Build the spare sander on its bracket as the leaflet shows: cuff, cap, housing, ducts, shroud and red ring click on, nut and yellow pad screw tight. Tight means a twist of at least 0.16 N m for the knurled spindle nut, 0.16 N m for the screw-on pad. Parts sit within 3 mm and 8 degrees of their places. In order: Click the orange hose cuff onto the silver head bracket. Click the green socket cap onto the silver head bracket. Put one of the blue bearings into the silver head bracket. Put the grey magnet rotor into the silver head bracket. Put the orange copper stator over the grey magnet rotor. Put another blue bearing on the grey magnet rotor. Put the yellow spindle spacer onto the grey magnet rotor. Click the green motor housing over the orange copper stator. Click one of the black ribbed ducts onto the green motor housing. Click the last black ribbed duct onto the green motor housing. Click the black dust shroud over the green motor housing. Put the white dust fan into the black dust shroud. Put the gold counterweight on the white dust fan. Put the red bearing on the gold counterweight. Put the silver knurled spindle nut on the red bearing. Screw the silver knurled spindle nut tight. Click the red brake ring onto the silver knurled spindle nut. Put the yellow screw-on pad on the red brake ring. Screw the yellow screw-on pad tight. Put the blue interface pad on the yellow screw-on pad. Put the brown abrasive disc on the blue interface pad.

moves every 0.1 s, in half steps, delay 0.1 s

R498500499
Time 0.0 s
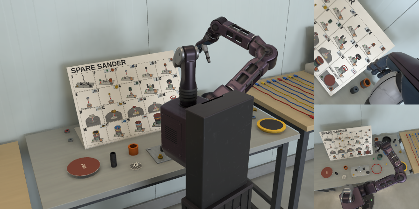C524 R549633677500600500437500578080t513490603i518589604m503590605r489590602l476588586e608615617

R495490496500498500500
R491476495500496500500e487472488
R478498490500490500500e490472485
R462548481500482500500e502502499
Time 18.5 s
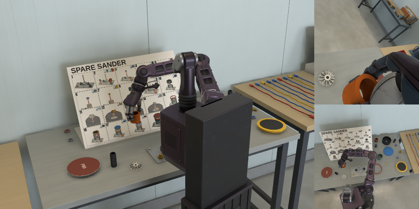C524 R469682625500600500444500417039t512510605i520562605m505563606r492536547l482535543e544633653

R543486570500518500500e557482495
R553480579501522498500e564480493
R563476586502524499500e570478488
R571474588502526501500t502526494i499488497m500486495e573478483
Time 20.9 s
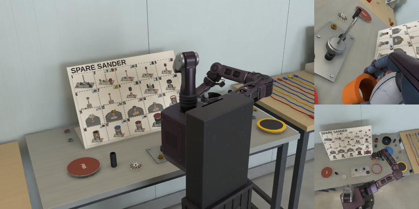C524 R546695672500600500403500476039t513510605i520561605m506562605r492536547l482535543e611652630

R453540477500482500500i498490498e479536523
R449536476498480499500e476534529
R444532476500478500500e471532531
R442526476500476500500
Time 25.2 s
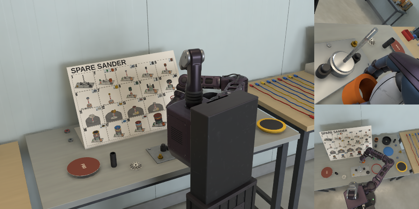C524 R516707661500600500434500425039t513510604i520561605m506562605r492536547l482535543e590661657

R466498474500496500500 B502486493
R466498474 B503485493
R466500474500498500500 B503485492
R464500472500496500500e475498510 B503485492
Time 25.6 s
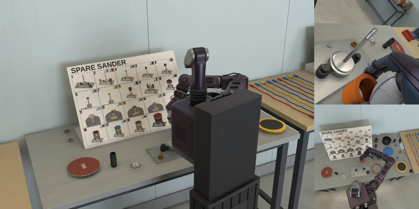C524 R516707661500600500434500425039t513510604i520561605m506562605r492536547l482535543e592662662

R463500469e470494510 B502484491
R463498469499496502500 B502483491
R461498469 B503483491
R460498466500496500500 B503483491
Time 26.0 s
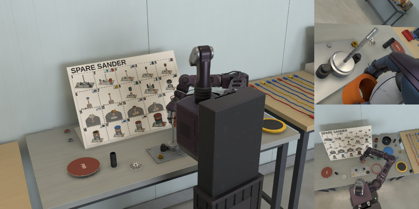C524 R516707660500600500434500425039t513510604i520561605m506562605r492536547l482535543e593661667

R459498468500496500500 B503483491
R459498468502496501500 B503482491
R460498466502496501500 B503482491
R460500466500496500500 B503482491
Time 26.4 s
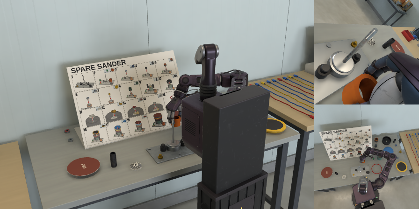C524 R516707660500600500434500425039t513510604i520561605m506562605r492536547l482535543e594662673

R458500466499496502500 B503482491
R457498467499496502500e459492507 B503482491
R459498468500496500500e457490507 B503482491
R459498468500496500500 B503482491
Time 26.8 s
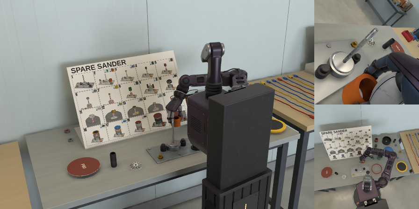C524 R515707660500600500434500425039t513510604i520561605m506562605r492536547l482535543e594662679

R460500466 B503483491
R460498466500496500500 B503483491
R461498469 B503483491
R462498471500496500500 B503483491
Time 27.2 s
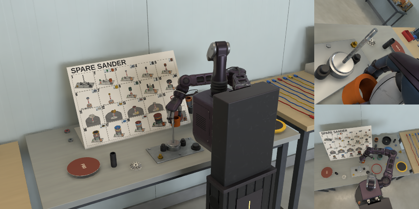C524 R515707660500600500434500425039t513510604i520561605m506562605r492536547l482535543e594661684

R465500470 B503484491
R463500469501496502500 B503484492
R464500472 B502485492
R466498472500496500500 B502486493
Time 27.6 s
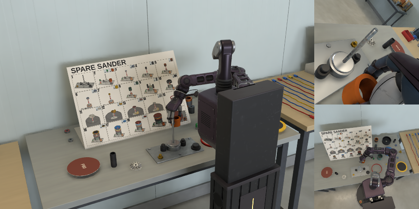C524 R515707660500600500434500425039t513510604i520561605m506562605r492536547l482535543e594662688

R470498473 B502487493
R470498475500496500500 B503487493
R471500477e468490497 B502488493
R475500479 B502488494
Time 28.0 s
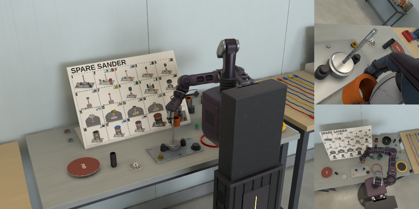C524 R515707660500600500434500424039t513510604i520561605m506562605r492536547l482535543e593662691

R477498479500498500500 B502489495
R479498480 B502490495
R480500484500498500500 B501492496
R481500485 B501493496
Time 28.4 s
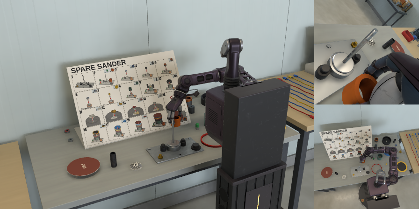C524 R516707660500600500434500425039t513510604i520561605m506562605r492536547l482535543e593660692

R483498485502498501500 B501493497
R487498488 B501494497
R488498491 B501495497
R490500491 B501497498
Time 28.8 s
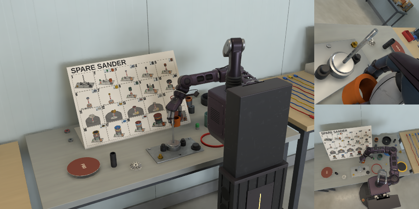C524 R515707660500600500434500425039t513510604i520561605m506562605r492536547l482535543e593660693

R492500492 B501497499
hold
hold
R499498498
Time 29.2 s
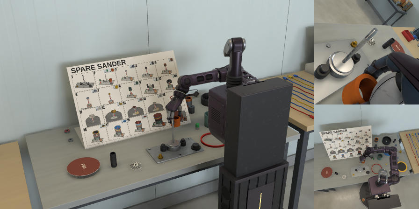C524 R515707660500600500434500425039t513510604i520561605m506562605r492536547l482535543e593660694

hold
hold
hold
R501494496
R504470493500494500500
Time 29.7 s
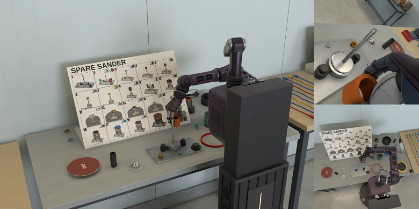C524 R515707660500600500434500425039t513510604i520561605m506562605r492536547l482535543e593660694

R511442484500488500500
R528430466500470500500
R543436448500452500500
R550462439500444500500t502527494i499488497m499486495
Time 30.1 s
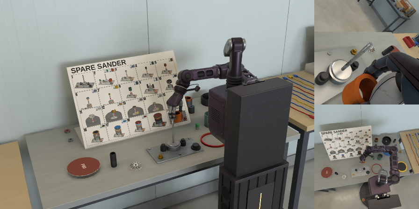C524 R518698657500600500441500419039t513510604i520561605m506562605r492536547l482535543e593657694

R549490441501444498500t502530493i499486496m499485494e488494497
R546530446501448498500t502533492i498485496m499484494e487496496
R543564450501452498500e488518499
R540586451498456499500e484540500
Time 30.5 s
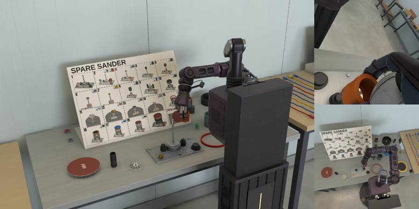C524 R528695646499600501475501403039t513510605i520561605m505562605r492536547l482535543e592655693

R537592454498458499500
R528574464500468500500
R520550474501478498500
R510526486501488498500
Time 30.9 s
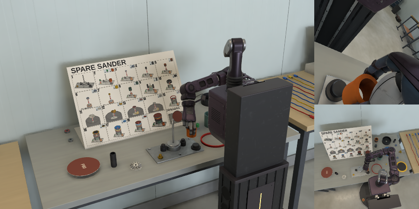C524 R535712638499600500503500400039t514510605i520561605m505562605r492536547l482535543e589664693

Rt501525495i499490498m500488496
Rt500524495
hold
hold
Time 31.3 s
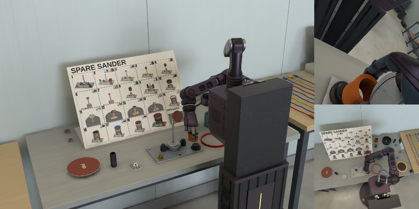C524 R536716636500600500508500400039t513510605i520561605m505562605r492536547l482535543e587666692

R506506493
R513512491
R517520490
R515522492
R510522492
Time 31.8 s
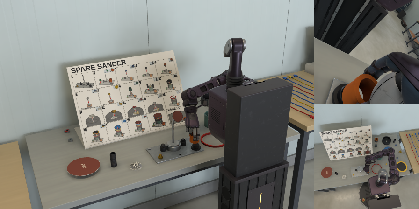C524 R539718635500600500508500400039t513510605i520561605m505562605r492536547l482535543e589668693

R503518497
R501514498502500501500
R499508498
R499504498
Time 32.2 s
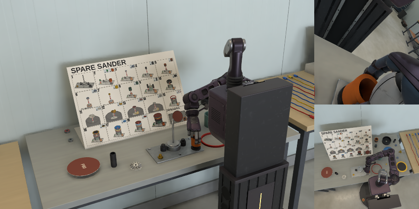C524 R540722635500600500508500400039t513510605i520561605m505562605r492536547l482535543e590670693

hold
hold
hold
R499502498t500527494i499488497m500487495
R499506498t500528494m500486495
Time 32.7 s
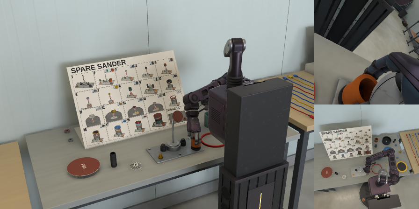C524 R540722635500600501508501400039t513510605i520561605m505562605r492536547l482535543e590670692

R501512498
R501516498
R499518498
R498520499
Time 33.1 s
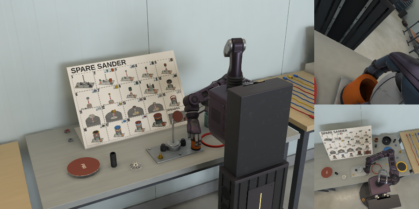C524 R540725634500600501508501400039t512510604i520561605m505562605r492536547l482535543e590672692

R498522499500500500500t502532492i498487497m500485495
R498522499t503535490i498485496m500484495
Rt504538489i498483496m500483495
hold
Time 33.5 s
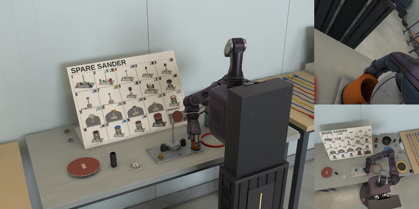C524 R540725634499600501508501400038t512509604i520560605m505561604r492536547l482535543e590672692

hold
R499516502i498483495
R499512502
R500506500
R500498500e498494499
R500496500e498492499
R500494500e498492499
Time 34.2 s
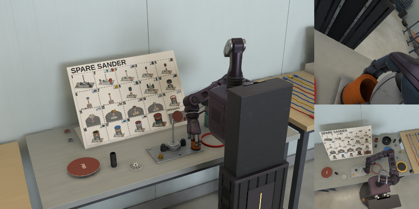C524 R540725634500600501508501400038t512510604i521560605m505562605r492536547l482535543e590672692

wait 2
Rt502529493i498487496m500486495
Rt501510499i499495499m500495499
Rt500499500i500501500m500501500
Rt500497500i500503500m500503500
Rt500495500i500504500m500505500
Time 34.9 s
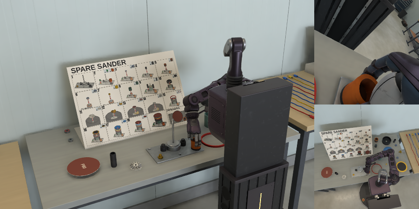C524 R540724634500600500508500400042t512508605i521562605m505564605r492536547l482535543e590671692

Rt500491499i500514499m500512499r500500503l500500502
Rt500495500i499512500m500510500r500499503l500499503
R499502498t500498500i499508500r500498506l501498505
Rt500502500m500501500r500499503l500499503
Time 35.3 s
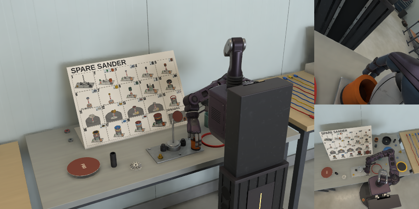C524 R540724635500600501508501400060t512501604i520574605m505574605r492535549l482534545e590671692

Rl500500503
R498496499r500500502l500500501
R500474506500502500500l500500501
R500450521500508500500l500500501
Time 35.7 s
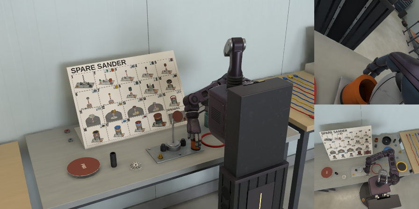C524 R540724635500600500508501400058t512503604i520575605m505575605r492534553l482533548e590671692

R504448553500518500500r500500502
R506458585500528500500
R507470604500534500500l501500501e578478511
R508476608500536500500e569476506
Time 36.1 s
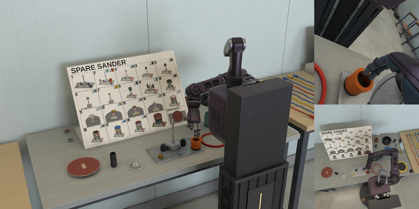C524 R541714647499600500494500400058t512504604i520575605m505575605r492534555l482533549e598666694

R506486605501536498500e563484503
R506496605501536498500
R506508607501536498500l500499500e542480499
R506520605500536500500
